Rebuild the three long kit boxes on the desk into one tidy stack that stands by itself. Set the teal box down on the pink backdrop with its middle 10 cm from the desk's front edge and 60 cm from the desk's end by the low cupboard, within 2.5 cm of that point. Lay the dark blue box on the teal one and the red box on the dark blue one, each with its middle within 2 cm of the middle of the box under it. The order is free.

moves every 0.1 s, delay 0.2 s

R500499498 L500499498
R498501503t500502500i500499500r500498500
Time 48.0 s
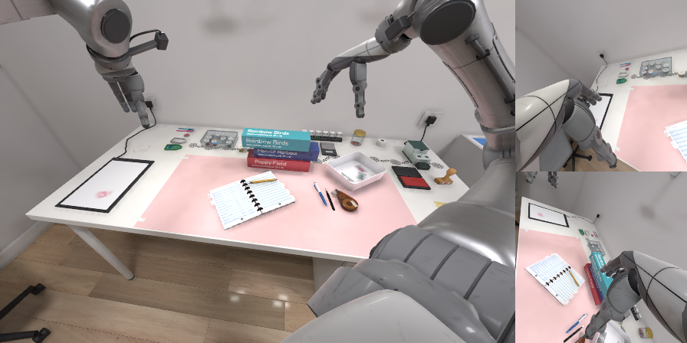C540 R553545366500600500440500580104t509490633i525612635m507613635r489613631e629551318 L429551368500600500560500420104t509510633i525388635m506387635r489387631e400509272

R495505510t500508502i500496501m500497500
R491511520500503500500t500501500i500499500m500498500
R487517530500506500500
R484521536501510500500
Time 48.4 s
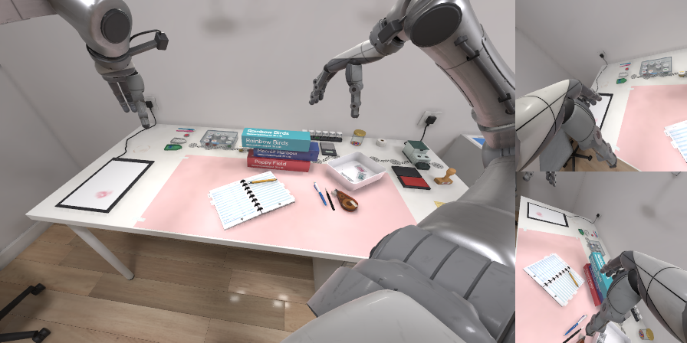C540 R551548371500600499442501581099t509495634i525609636m507611635r489611631e629550318 L429551368500600500560500420104t509510633i525388635m506387635r489387631e400509272

R483523540501513500500
R483523539502515500500
R484522537502517501500
R485520535502518501500
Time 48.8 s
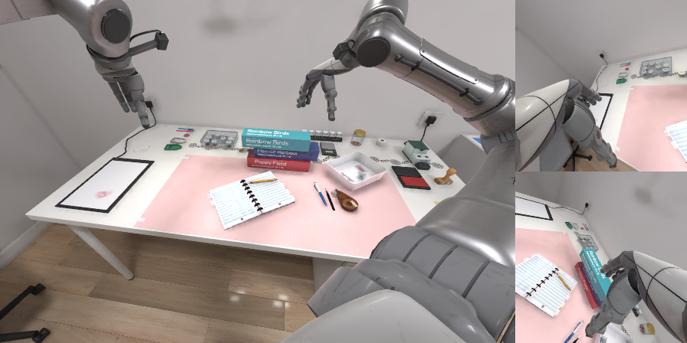C540 R544558388501600499457502590103t509492633i525611635m507611635r489611631e625539321 L430551368500600500560500420104t509510633i525388635m506387635r489387631e400509272

R486519534502518500500
R485519534502518500500
R485519534502518501500
R485521535502517501500e452456516
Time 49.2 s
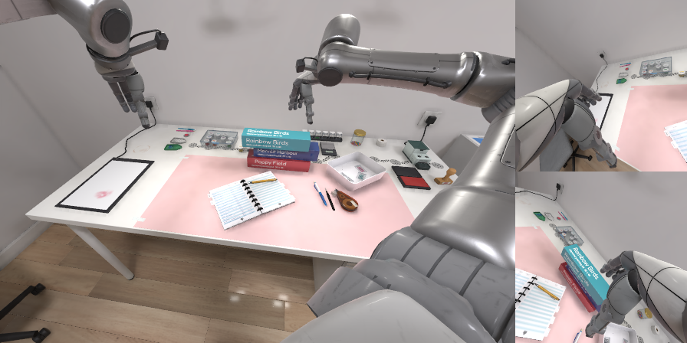C540 R538567404501600499482502598103t509492633i525611635m507611635r489611631e614519326 L430551368500600500560500420104t509510633i525388635m506387635r489387631e400509272

R484523538502517501500e444464520
R483526539502515501500e438475524
R483528539502512500500e438487525
R484529537502508500500e444500525
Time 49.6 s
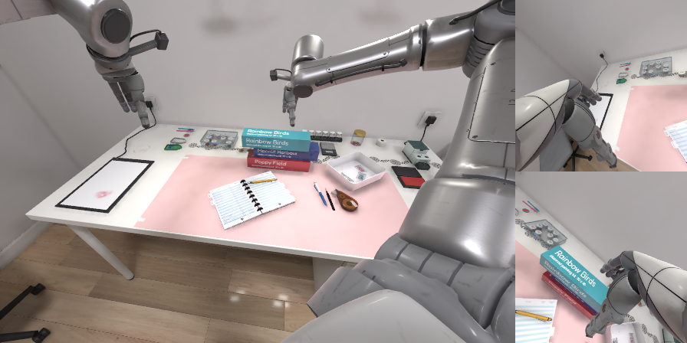C540 R531577421500600499507501600103t509492633i525611635m507611635r489611631e592503334 L430551368500600500560500420104t509510633i525388635m506387635r489387631e400509272

R485530533502505501500
R489527525
R493520516
R496511508
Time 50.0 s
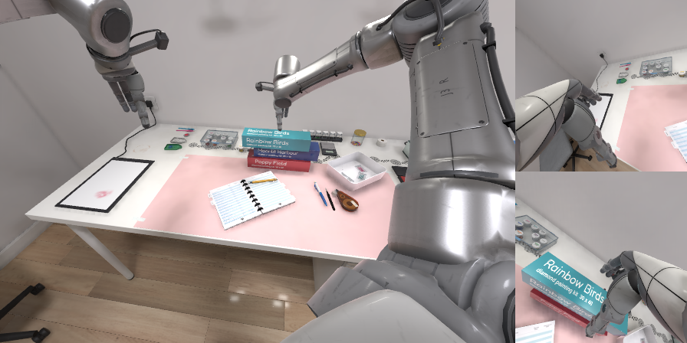C540 R526590436500600499515501599103t509492633i525611635m507611635r489611631e572505343 L430551368500600500560500420104t509510633i525388635m506387635r489387631e400509272

hold
hold
hold
R499499498500500500500
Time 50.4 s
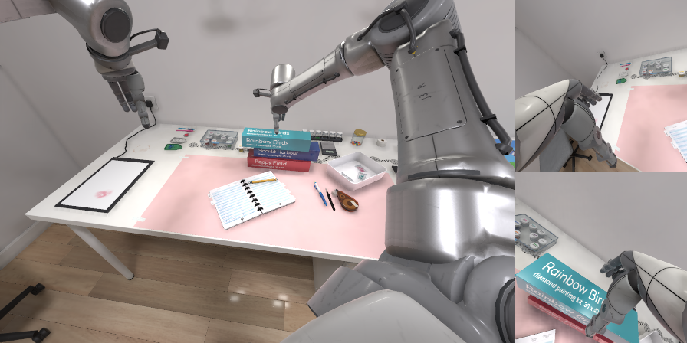C540 R525594438500600500515500599103t509492633i525611635m507611635r489611631e569507345 L430551368500600500560500420104t509510633i525388635m506387635r489387631e400509272

hold
R500499499
Re496501503 L500496498e501499502
R500499498e495497504 L500491498e501494502
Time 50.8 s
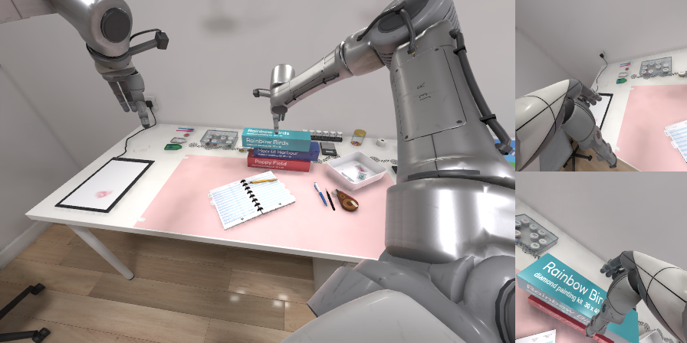C540 R525594438500600500515500599103t509492633i525611635m507611635r489611631e569507345 L430551368500600500560500420104t509510633i525388635m506387635r489387631e400509272

Re493494505 L500486498e501489502
Re492493506 L500484498e502487502
Re493493506 L500483498e502486502
Re493493505 L500484498e501487502
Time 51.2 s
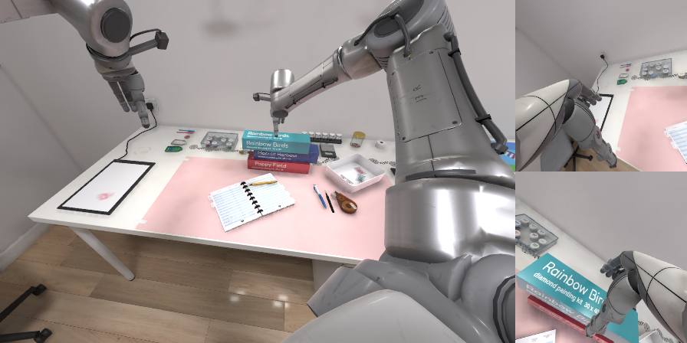C540 R524599438500600500515500599103t509492633i525611635m507611635r489611631e568509346 L430551368500600500560500420104t509510633i525388635m506387635r489387631e400509272

R500498498e494495504 L500488498e501491503
R500498498e495498503 L499492498e501495503
hold
hold
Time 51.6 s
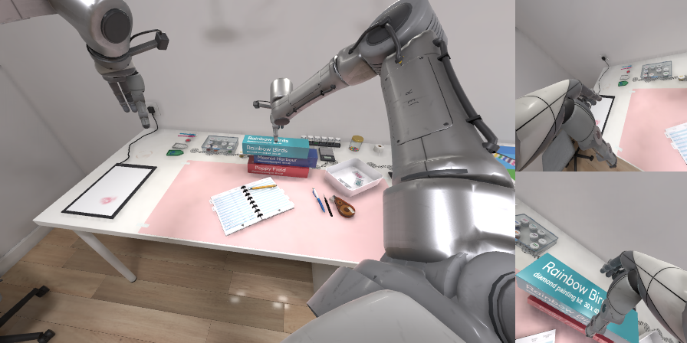C540 R525604438500600500515500599103t509492633i525611635m507611635r489611631e567511347 L430551368500600500560500420104t509510633i525388635m506387635r489387631e400509272

hold
hold
L500499498
R500497498e496504501 L500502498e502505502
Re497506500 L500507499e502510502
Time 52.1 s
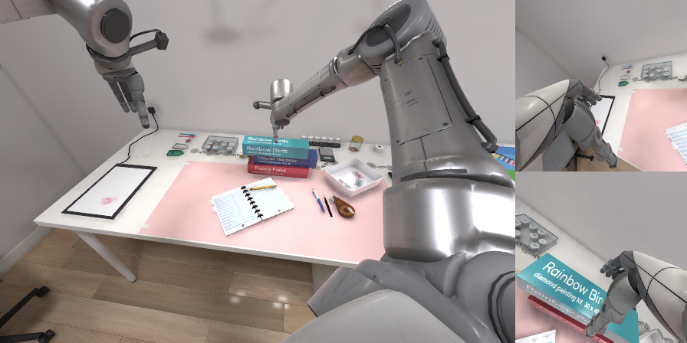C540 R524604438500600500515500599103t509492633i525611635m507611635r489611631e567511347 L430551368500600500560500420104t509510633i525388635m506387635r489387631e400509272

Re499509499 L500510499e502514503
Re499511498 L500513498e502517502
Re499513498 L500516498e502519502
Re500514497 L500517498e502521502
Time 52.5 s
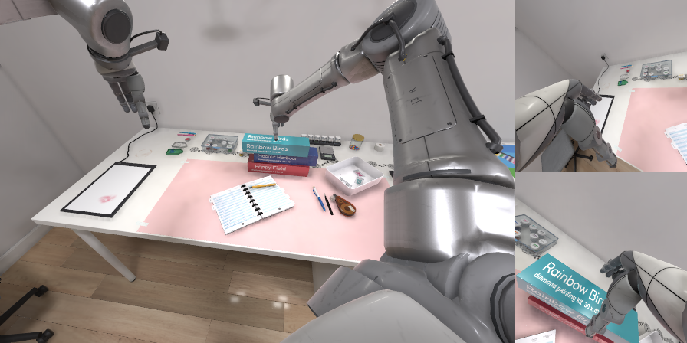C540 R524599438500600500515500599103t509492633i525611635m507611635r489611631e568509346 L430551368500600500560500420104t509510633i525388635m506387635r489387631e400509272

Re499514498 L500517498e501521502
Re499514498 L500517498e501520502
Re498513499 L500515498e501518502
R500499498e497511499 L500512498e502516502
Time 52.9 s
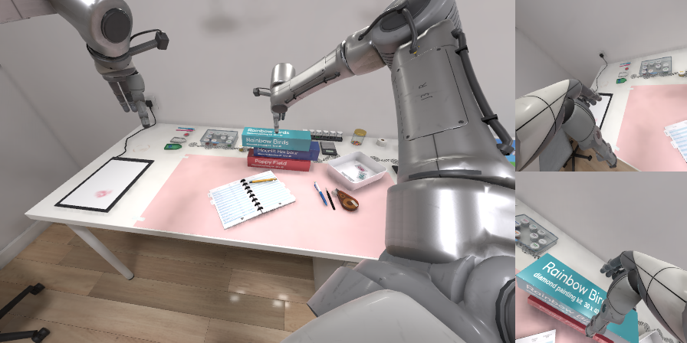C540 R524591438500600500515500599103t509492633i525611635m507611635r489611631e570506344 L430551368500600500560500420104t509510633i525388635m506387635r489387631e400509272

Re496509500 L499509498e502512502
R500499499 L500505498e501508502
hold
R500499498
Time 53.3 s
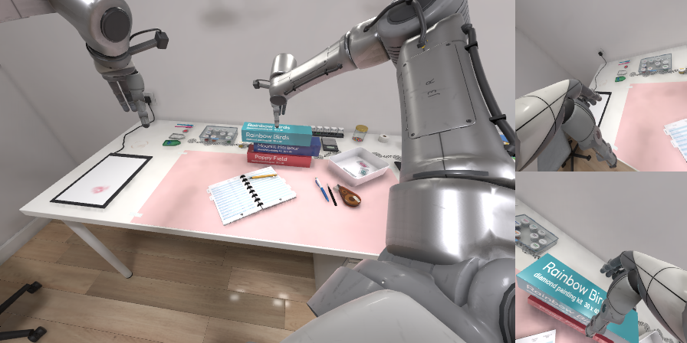C540 R525586438500600500515500599103t509492633i525611635m507611635r489611631e570504343 L430551368500600500560500420104t509510633i525388635m506387635r489387631e400509272

hold
hold
R500508499
R500518499t500503500i500497500m500498500r500498500
R500526499t501506500i500494500m500495500r500495500
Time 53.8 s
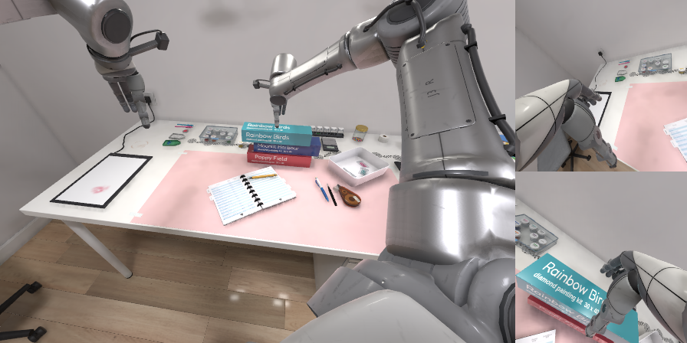C540 R524587438500600500515500599103t509492633i525611635m507611635r489611631e570504343 L430551368500600500560500420104t509510633i525388635m506387635r489387631e400509272

R500530499t501506500i500494500m500495500r500495500
R500525499t501504500i500496500m500495500r500495500
R500516499t500505501i500497501m500498500
R500507498t500501500i500499500m500498500r500498500
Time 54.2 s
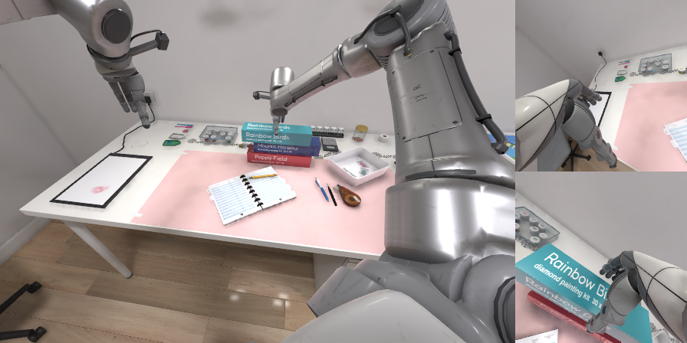C540 R525598439500600500515500599092t510497633i525605635m506606635r489607631e568508346 L430551368500600500560500420104t509510633i525388635m506387635r489387631e400509272

hold
R500499498
Rt500502500i500499500m500498500r500498500
Rt501506500i500495500m500495500r500495500
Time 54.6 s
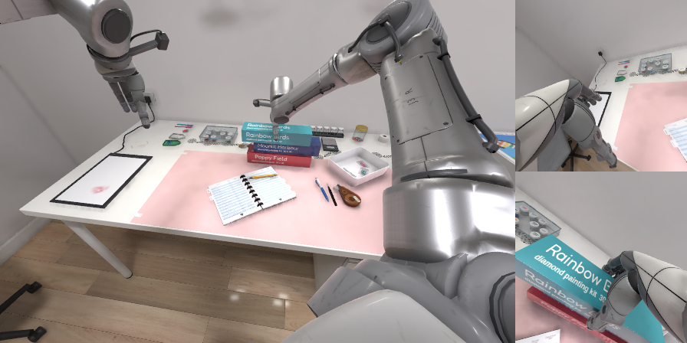C540 R525602439500600500515500599087t510500634i525602635m506603635r489604631e567510347 L430551368500600500560500420104t509510633i525388635m506387635r489387631e400509272

Rt501509500i500492500m500492500r500492500
Rt501506500i500495500m500490500r500490500
Rt500501500i500495500m500495500r500495500
Rt500502500i500499500m501500500r500496500
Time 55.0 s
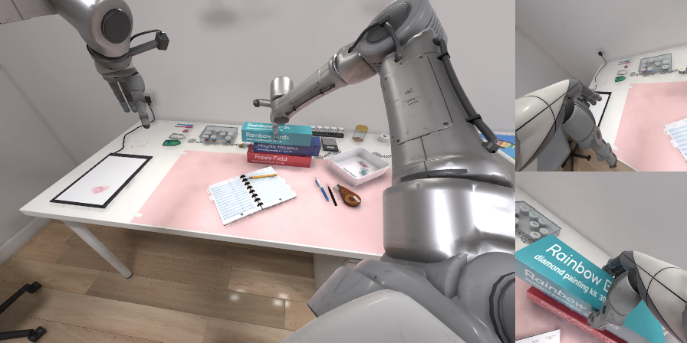C540 R524603439500600500515500599073t511506634i525595635m506595635r489595631e567510347 L430551368500600500560500420104t509510633i525388635m506387635r489387631e400509272

Rt501519499i500491500m500496499r500498500
Rt503537495i499482499m500491499r500496500
R500497498t504549489i498474497m499486498r500494500
R500493498t504545490i498476497r500493500
R500488498t503541491i499475497m500485498
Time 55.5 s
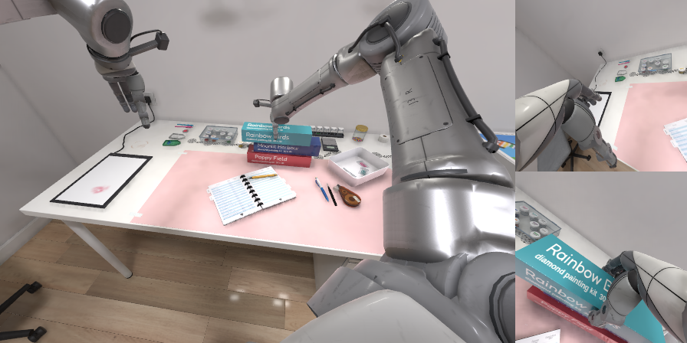C540 R525603439500600500515500599068t512509634i525593635m507594635r489594631e567510347 L430551368500600500560500420104t509510633i525388635m506387635r489387631e400509272

R499481498t502535494i499479498m500487498r500494500
R499476498t501527497i499484499m500491499r500496500
R500478498t501520498i499488499m500493499r500497500
R500484498t500515499i500491500m500495500r500498500
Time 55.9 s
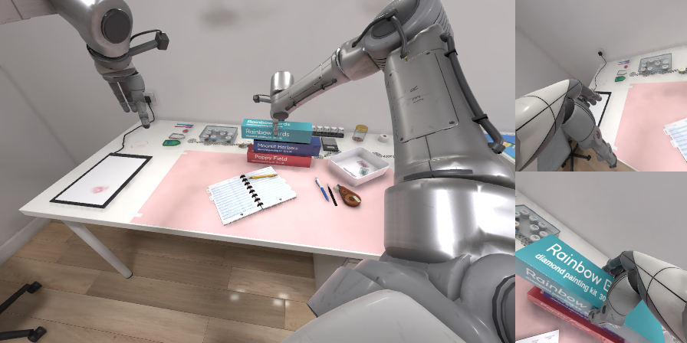C540 R524596439500600500515500599068t512509634i525593635m507594635r489594631e568507345 L430551368500600500560500420104t509510633i525388635m506387635r489387631e400509272

R500491498t500512500i500493500m500496500r500499500
Rt500514500m500495500r500498500
Rt501523498i499488499m500493499r500497500
Rt502536494i499481498m500489498r500496500 L499499498
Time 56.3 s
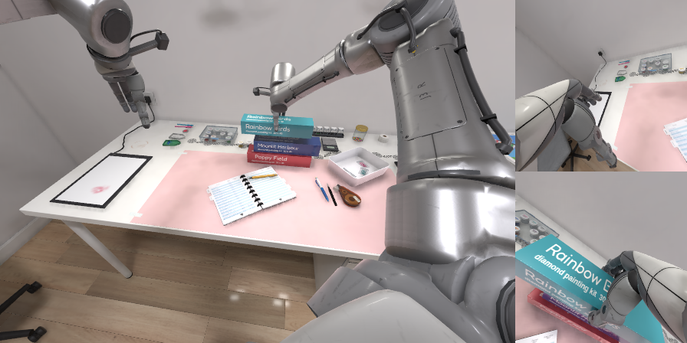C540 R524593439500600500515500599070t511507634i525593635m507594635r489594631e569506344 L430551368500600500560500420104t509510633i525388635m506387635r489387631e400509272

Rt503546490i498475497m499486498r500494500
Rt503544490i498476497
R500497498t502540492i498478498m499487498 L500499498
R500496497t502535494i499480498m500489498r500495500
Rt501527496i499484499m500491499r500497500
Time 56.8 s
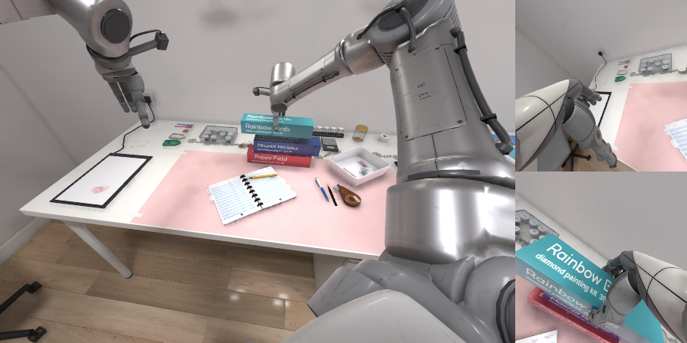C540 R524593439500600500515500599068t512509634i525593635m506593635r489594632e569506344 L430551368500600500560500420104t509510633i525388635m506387635r489387631e400509272

Rt500520498i500488500m500493500
Rt499515499i500491500m500495500r500498500
R500497498t499513499i500493500
R501497495t500517499i499491500m500494499
R506497489t501527497i499485499m500491499r500497500
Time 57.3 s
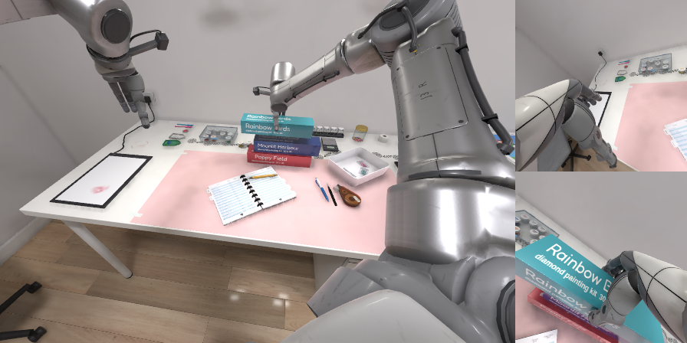C540 R524592438500600500515500599070t512508634i525593635m507594636r489594632e569506344 L430551368500600500560500420104t509510633i525388635m506387635r489387631e400509272

R512497480t502538493i499479498m500488498r500495499
R520496469t502538493
R526497460t501536494e545503485
R529498456t501533495i498481498m499489498e552510482
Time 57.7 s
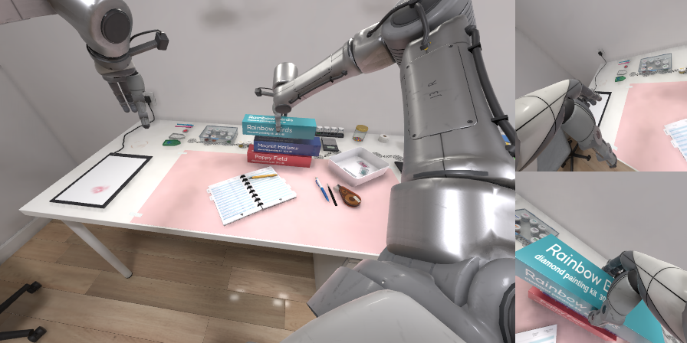C540 R528592432500600500515499599068t512509634i525593635m507593636r489594631e579504340 L430551368500600500560500420104t509510633i525388635m506387635r489387631e400509272

R530501454t500529496i498484499m499491499r500495500e554517481
R530504453t500525497i499487499m500493499r500496500e555526480
R529506454t500521498i500489499e554537479
R528509454t499519498i500490499m500494499r500497500
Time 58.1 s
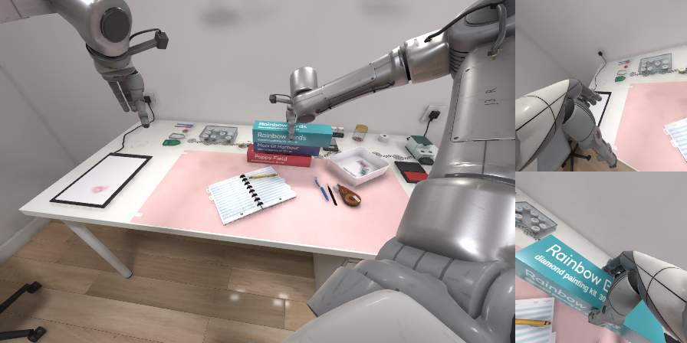C540 R540592414500600501515499599068t512508634i524593635m506593635r489593631e605513331 L430551368500600500560500420104t509510633i525388635m506387635r489387631e400509272

R528511454t499518499i499490500
R529512455t500523498i499488500m500493499
R529513455t500527497i499486499m500492499e534550467
R528512457t501533496i499483499m500490499r501496500e528539464
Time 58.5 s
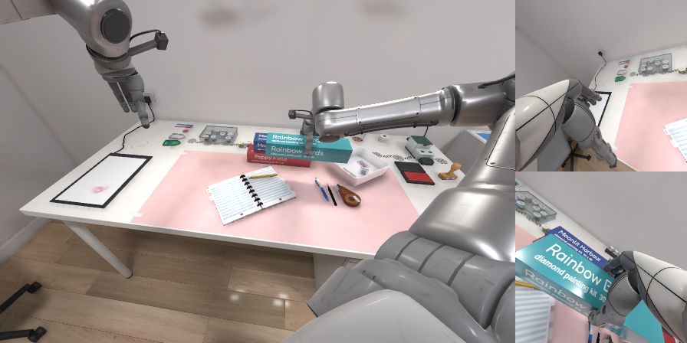C540 R552597395499600501515499599069t512507634i525593635m507593635r489593631e627538319 L430551368500600500560500420104t509510633i525388635m506387635r489387631e400509272

R525510461t501535495i499482499
R519508470t501534495r500495500
R512505481t500533495
R506502490t500533495
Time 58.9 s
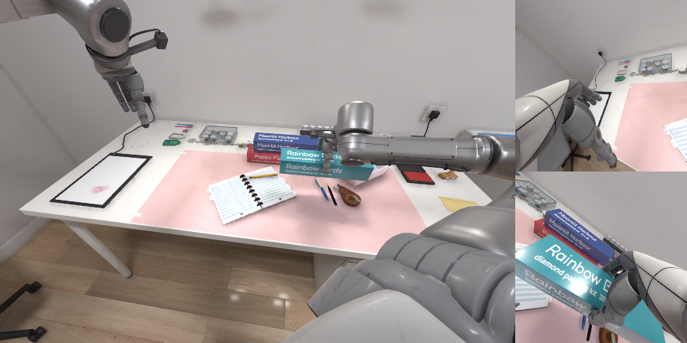C540 R563602378499600501515499599068t512508634i525592636m507593635r489594631e637553303 L429551368500600500560500420104t509510633i525388635m506387635r489387631e400509272

Rt500532495i499483498
Rt500532495
Rt500531496
Rt500529496i499485499m500491499r500496500
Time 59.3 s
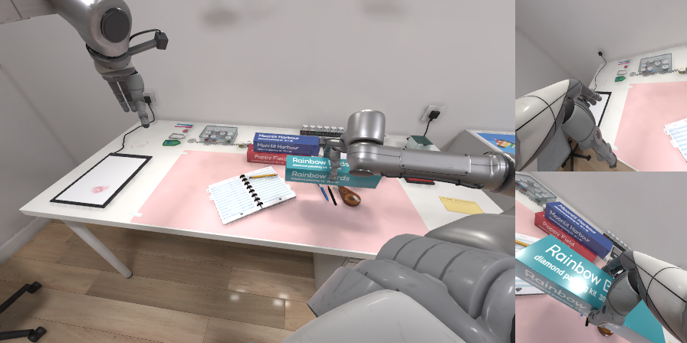C540 R565603375500600500515500599068t512508634i525592636m507593635r489593631e638555301 L429551368500600500560500420104t509510633i525388635m506387635r489387631e400509272

Rt500528496 L500498498
Rt500527497i499486499m499492499e499495502 L500496498e501498502
Rt500527497 L500495498e501496501
R500499499t500527497e499493501 L500494498e502495502
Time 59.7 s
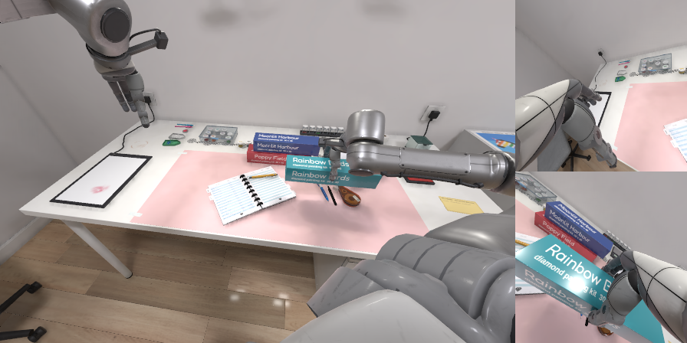C540 R565604375500600500515500599069t512508634i525592635m507593635r489593631e638555301 L429551368500600500560500420104t509510633i525388635m506387635r489387631e400509272

Rt500527497m500492499e499492501 L500492498e502495502
R500498498t500527497e499491502 L500490498e502492502
Rt500528496e499490502 L499489498e501491502
Rt500529496i499485499e499489502 L499487498e501490502
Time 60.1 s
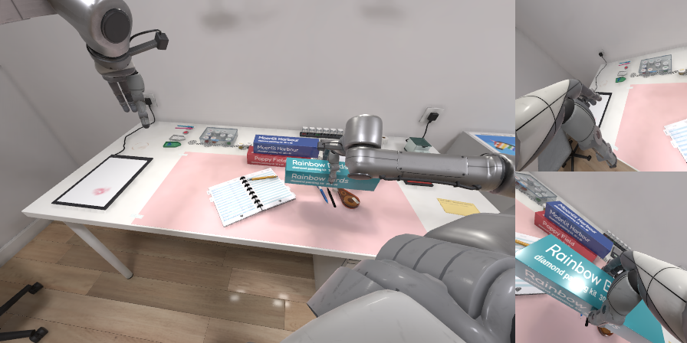C540 R565607375500600500515500599069t512508634i525592635m507593635r489593631e638555301 L430551368500600500560500420104t509510633i525388635m506387635r489387631e400509272

Rt500529496e499488502 L500487498e502489502
Rt500528496e499487502 L500486498e502488502
Rt500528496e499486503 L500483498e502486502
Rt500528497e499485503 L500482498e502485502
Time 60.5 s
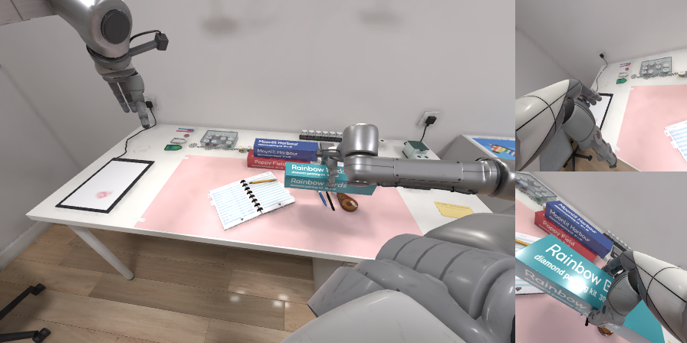C540 R565613375500600500515500599069t512508634i525592635m507593635r489593631e638556302 L429551368500600500560500420104t509510633i525388635m506387635r489387631e400509272

Rt500527497i499486499e498484504 L500482498e502484502
Rt499526497e498484504 L500481498e502483502
Rt499526497i499487499e498484504 L499480498e502482502
Rt499526497e498485504 L499479498e502481502
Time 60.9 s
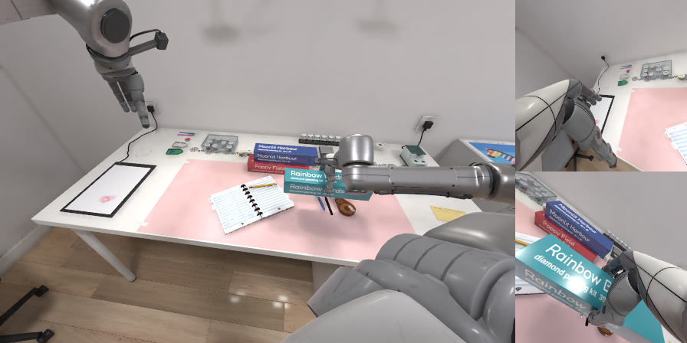C540 R565620375500600500515500599069t512508634i525592635m507593635r489593631e637557302 L430551368500600500560500420104t509510633i525388635m506387635r489387631e400509272

Rt499526497r500497500e498485504 L500478498e502481502
Rt499525497e498486504 L500477498e502480502
Rt499525497e497487504 L500477498e502480502
R500498499t499525497e497488504 L500476498e502479502
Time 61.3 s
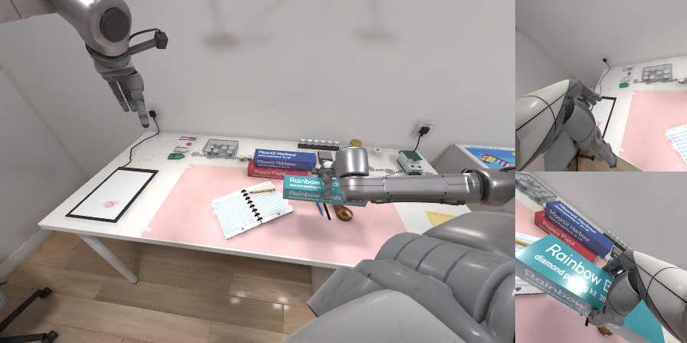C540 R565628375500600500515500599069t512508634i525592635m507593635r489593631e637559303 L429551368500600500560500420104t509510633i525388635m506387635r489387631e400510272

Rt499525497e497489504 L500476498e502479502
Rt499525497e497491503 L500476498e502479502
Rt499525497e497493502 L499476498e502479502
Rt499525497e497494501 L499476498e502479502
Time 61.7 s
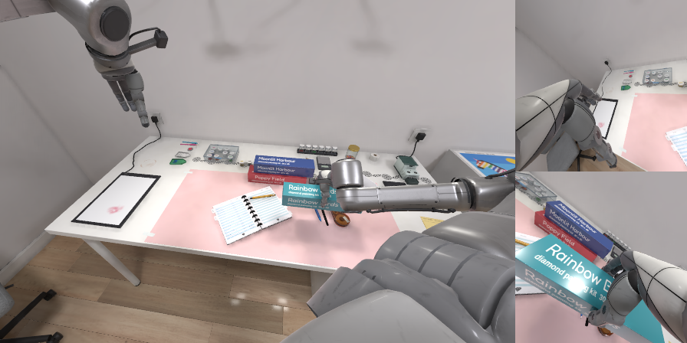C540 R565639375500600500515500599069t512508634i525592635m507593635r489593631e636564305 L430550368500600500560500420104t509510633i525388635m506387635r489387631e400509272

Rt499525497e497495500 L500476498e502478502
Rt499525497e497496499 L500476498e502479502
Rt499525497m500493499e497497499 L500476498e502479502
Rt499525497e497497498 L500477497e502479502
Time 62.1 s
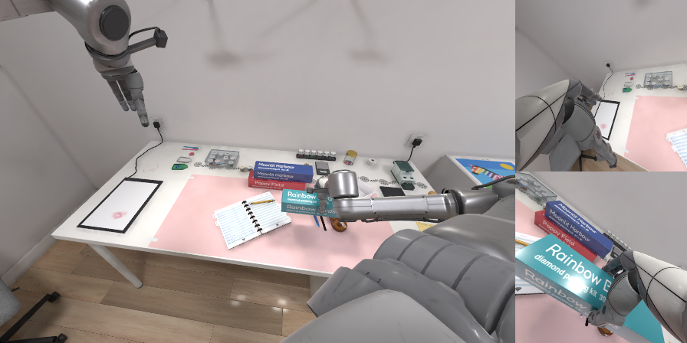C540 R565649375500600500515500599069t512508634i525592635m507593635r489593631e635572304 L429550368500600500560500420104t509510633i525388635m506387635r489387631e400509272

Rt499525497e496497498 L500477497e502479502
Rt499525497e496496498 L499478498e502480502
Rt499525497m500492499e496496497 L499479498e502481502
R500497498t499525497e496497497 L500479498e502481502
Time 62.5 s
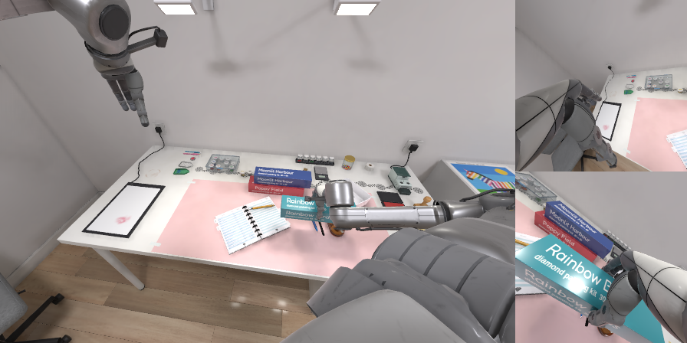C540 R565659375500600500515500599069t512508634i525592635m507593635r489594631e633580303 L429550368500600500560500420104t509510633i525388635m506387635r489387631e400509272

Rt499525497e495496497 L500480498e502482502
Rt499525497e495496497 L500481498e501482503
Rt499525497e495496498 L500482497e501483502
Rt499525497e495496499 L500483497e502485502
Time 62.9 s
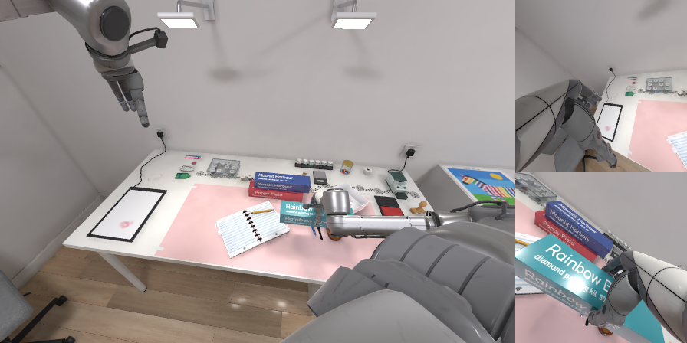C540 R565668375500600500515500599069t512508634i525592635m507593635r489594631e631587301 L429551368500600500560500420104t509510633i525388635m506387635r489387631e400509272

Rt499525497e496496499 L499485498e502488502
Rt499525497e496497499 L499486498e502489502
Rt499525497e496497499 L500487498e502489502
Rt499525497e497497499 L500488498e502491502
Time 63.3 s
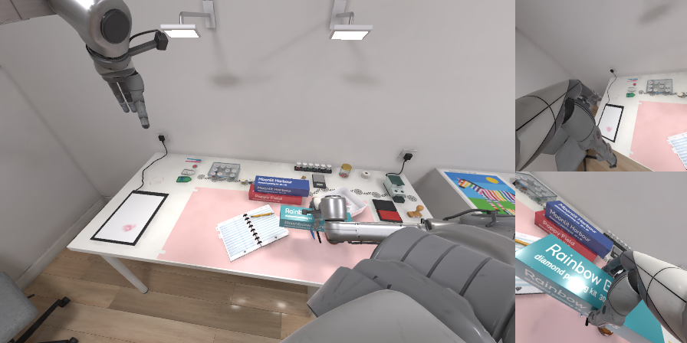C540 R565674375500600500515500599069t512508634i525592635m507593635r489594631e630592300 L429551368500600500560500420104t509510633i525388635m506387635r489387631e400509272

Rt499525497e497497500 L500490497e502492502
R500497498t499525497 L500492497e502494502
Rt499525497 L500492498e503495502
Rt499525497 L500494498e503497502
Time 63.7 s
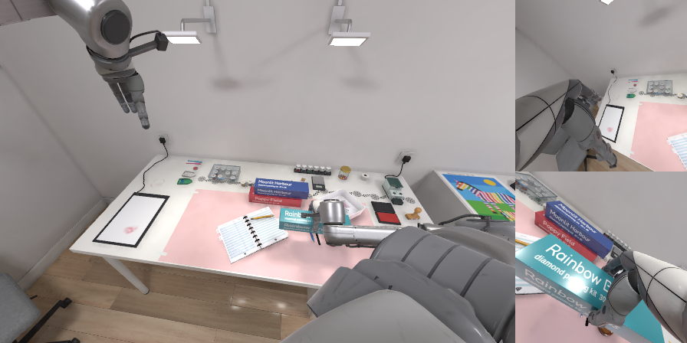C540 R565678374500600500515500599069t512508634i525592635m507593635r489594631e629595300 L429551368500600500560500420104t509510633i525388635m506387635r489387631e400510272

Rt499525497 L500496498
Rt499525497
Rt499525497 L499498497
Rt499525497
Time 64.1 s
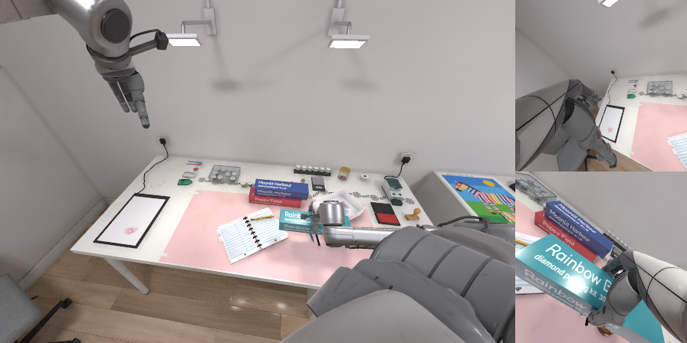C540 R565679374500600500515500599069t512508634i525592635m507593635r489594631e628596299 L429551368500600500560500420104t509510633i525388635m506387635r489387631e400509272

Rt499525497
Rt499525497
Rt499525497
R503499492t499525497r501497500 L500499498
R507502484t499525497
R512506474t499525497
R515509465t499525497
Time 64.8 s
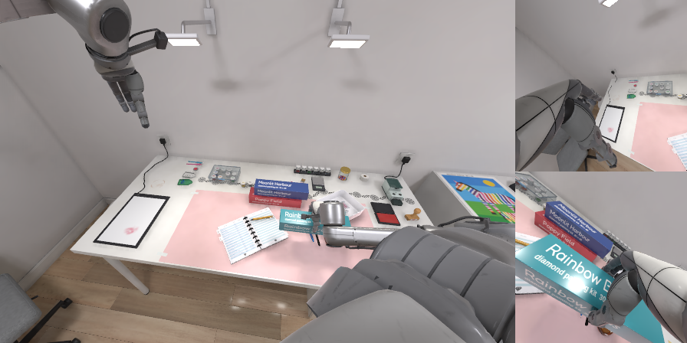C540 R566679372500600500515500599069t512508634i525592635m507593635r489594631e630595296 L430551368500600500560500420104t509510633i525388635m506387635r489387631e400509272

R518514459t499525497r500497500e509500469
R518519458t499525497e507502467
R516527462t499525497e502509468
R514533468t499525497e497515471
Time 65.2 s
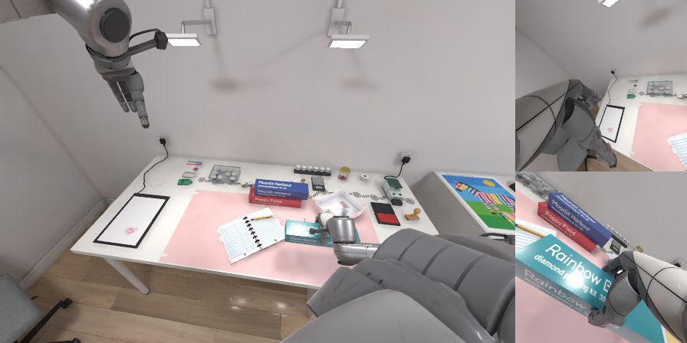C540 R573685358500600500515500599069t512508634i525592635m507593635r490594631e633596283 L429551368500600500560500420104t509510633i525388635m506387635r489387631e400509272

R509533479t499525497e493519480
R505530489t499525497e490520488
R502523496t499525497e491516495
R500515498t499525497e493511499
